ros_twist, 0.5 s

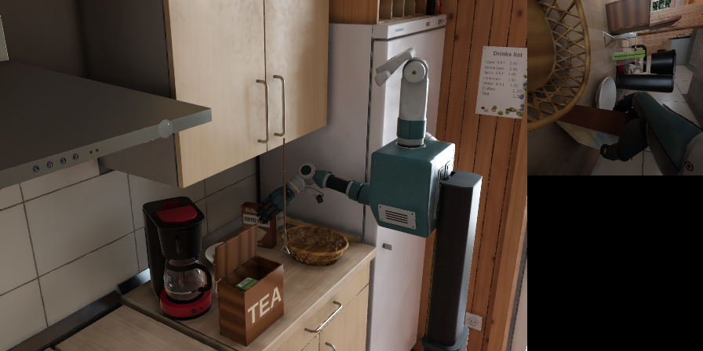R 655 -169 131, 68 14 -72, -21 98 -1, 66, tips 15 6 124, 21 88 125, 4 87 125, -13 88 122, -28 90 109. Camera -448 1336 985, 56 -75 -35, -81 -59 -2

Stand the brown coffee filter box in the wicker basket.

twist: {linear: {x: 0.000, y: 0.000, z: 0.000}, angular: {x: 0.00, y: 0.00, z: 0.00}}
gripper: {position: 0.048}
thumb: {thumb_x: 0.000, thumb_y: 0.018, thumb_z: 0.000}
index: {index_x: 0.000, index_y: -0.021, index_z: -0.001}
middle: {middle_x: 0.000, middle_y: -0.021, middle_z: 0.000}
ring: {ring_x: 0.000, ring_y: -0.019, ring_z: 0.000}
little: {little_x: 0.001, little_y: -0.018, little_z: 0.000}
